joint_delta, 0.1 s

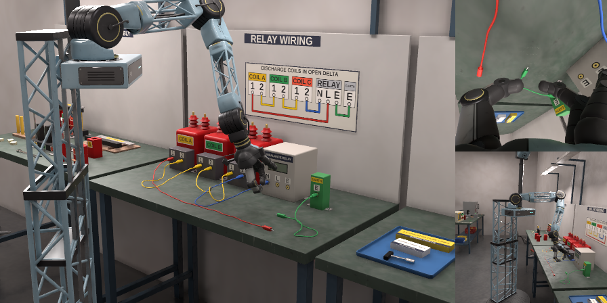R joints -49 81 -33 118 -29 -41 3, 613 139 113, 39 7 -92, 29 94 20, 26, tips 0 -26 158, 30 125 157, 0 24 160, -30 125 157. Torso joints 924. Base. Camera 459 -1898 763, 1 97 -24, 100 -1 0

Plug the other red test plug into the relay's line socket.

R524488518498541586561499t500500500i500500501m500500500r500500500 B500500500
